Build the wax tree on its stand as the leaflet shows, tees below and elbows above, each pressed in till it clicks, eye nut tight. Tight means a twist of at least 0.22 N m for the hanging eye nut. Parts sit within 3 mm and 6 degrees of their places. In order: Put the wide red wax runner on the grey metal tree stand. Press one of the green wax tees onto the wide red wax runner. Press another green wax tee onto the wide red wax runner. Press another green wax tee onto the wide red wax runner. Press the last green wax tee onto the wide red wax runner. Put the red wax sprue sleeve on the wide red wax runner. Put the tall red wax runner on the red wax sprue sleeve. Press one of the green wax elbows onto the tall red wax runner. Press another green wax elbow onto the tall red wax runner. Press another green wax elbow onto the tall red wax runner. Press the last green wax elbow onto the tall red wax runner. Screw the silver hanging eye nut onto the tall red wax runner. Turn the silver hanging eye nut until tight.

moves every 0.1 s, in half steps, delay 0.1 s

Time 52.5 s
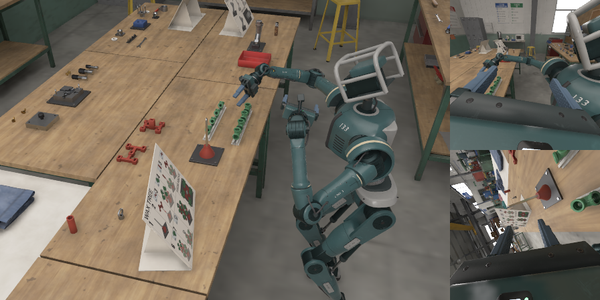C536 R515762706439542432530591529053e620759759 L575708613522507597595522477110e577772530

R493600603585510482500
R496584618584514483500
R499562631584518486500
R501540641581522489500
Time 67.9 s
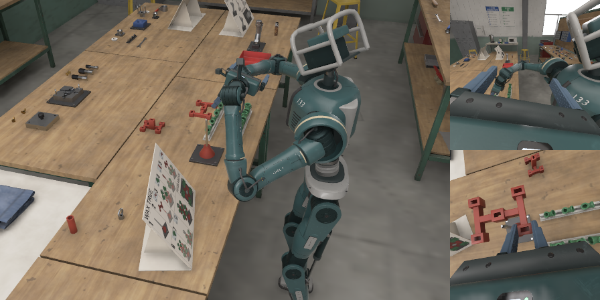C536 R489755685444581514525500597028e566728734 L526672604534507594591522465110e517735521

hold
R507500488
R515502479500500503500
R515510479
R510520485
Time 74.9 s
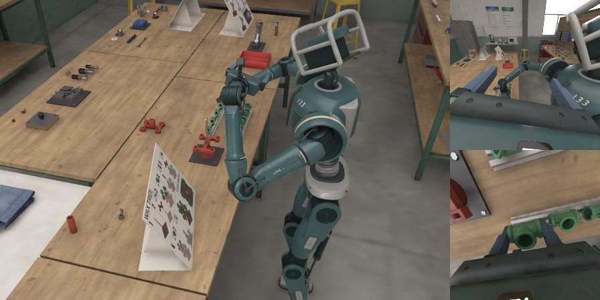C536 R512799704499600501524499597058e579732738 L526672604534507594591522465110e517735521

R392450484
R385460476
R386470466
R387478454
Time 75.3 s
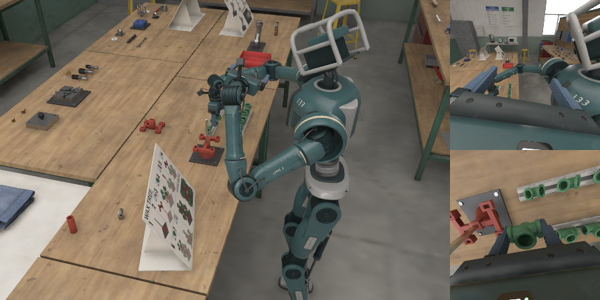C536 R488788700500600501525499597058e561734730 L526672604534507594591522465110e517735521

R393486441
R400492426
R421502410500500503500
R450510394
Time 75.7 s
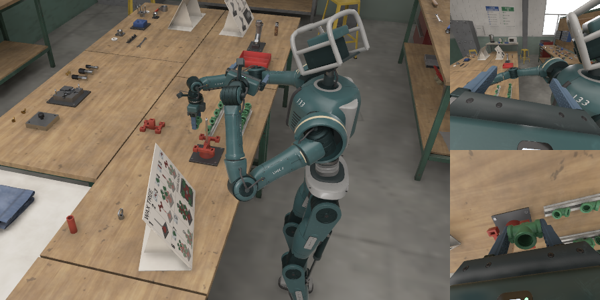C536 R466785686501600501524499597058e540732711 L526672604534508594591522465110e517735521

R487518393
R522520404
R533518431
R524510465
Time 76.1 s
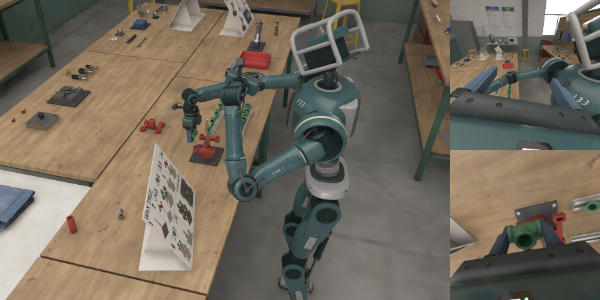C536 R464788666499600501524499597058e532734698 L526672604534507594591522465110e517735521

R510504488
hold
hold
hold
hold
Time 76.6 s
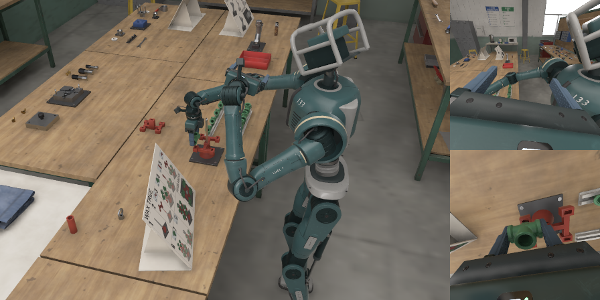C536 R467790661499600501524499597058e533735698 L526672604534507594591522465110e517735521

hold
R503510500
R506518499
R504516501501498498500
R502510501
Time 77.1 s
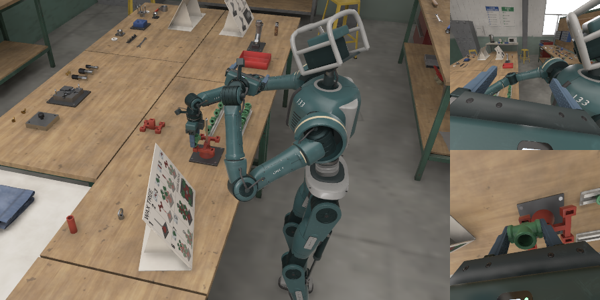C536 R468792661499600501524499597058e533736698 L526672604534507594591522465110e517735521

R500510500
R498510499
R498510499
R500510500
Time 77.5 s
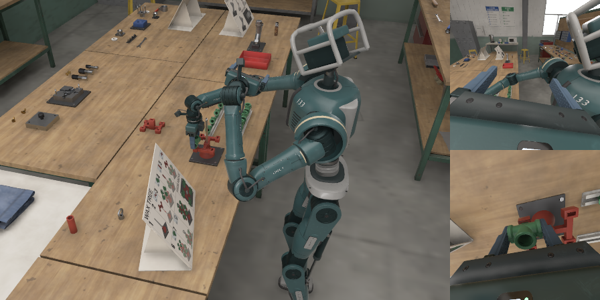C536 R468794661500600501524499597058e533737697 L526672604534507594591522465110e517735521

hold
hold
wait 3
R500508500502500494500
R498516499507500488500
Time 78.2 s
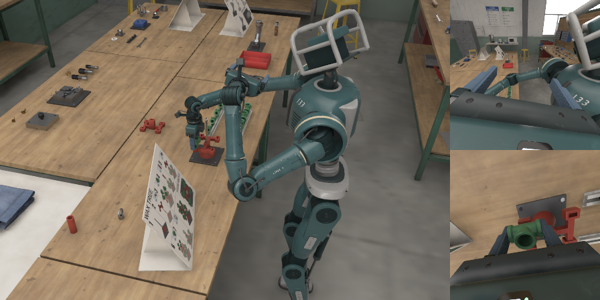C536 R468795661500600501524499597058e534738697 L526672604534507594591522465110e517735521

R500524497507500488500
R501530498505500491500
R500532500
R501532498
